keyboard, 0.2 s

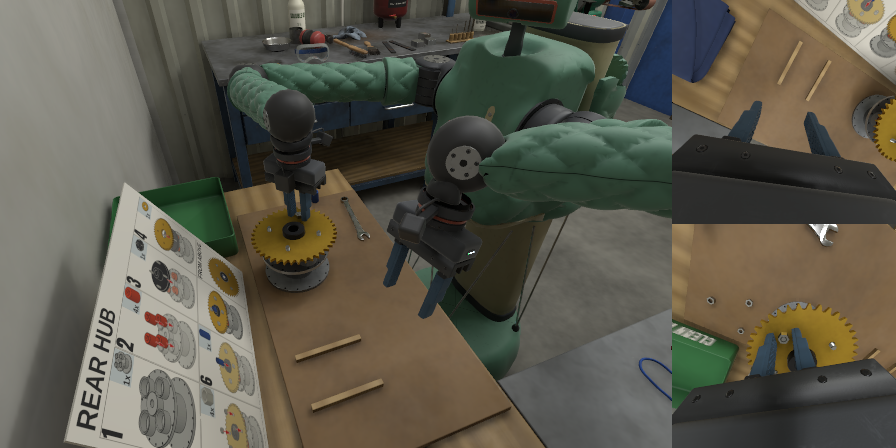R -83 488 637, 0 100 0, 88 0 -47, 23. L 97 426 365, -25 95 -19, -60 0 80, 60. Camera 616, -1 63 77, 100 1 0

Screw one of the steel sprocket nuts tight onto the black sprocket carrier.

R> q5 x23
